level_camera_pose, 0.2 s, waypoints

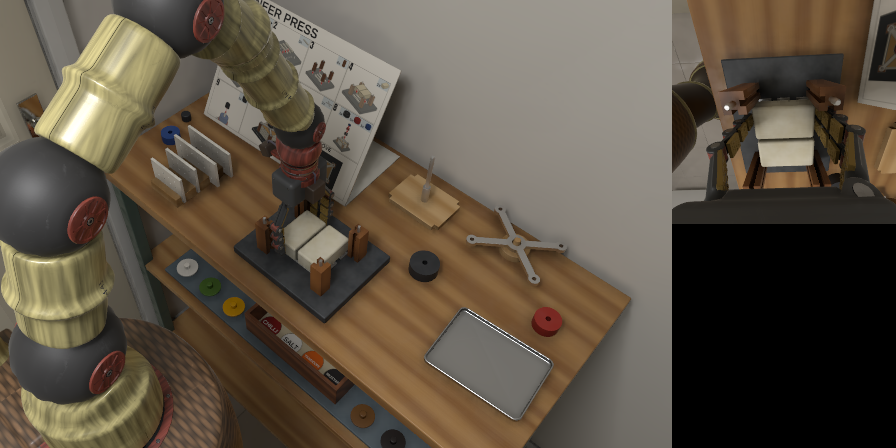R -36 1025 801, 0 100 -1, 67 0 75, 97. Base. Camera 1081, 2 78 62, 100 -3 0
R491756450500600499567500575097 B500500500

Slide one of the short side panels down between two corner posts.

R491756450500600500567500575101
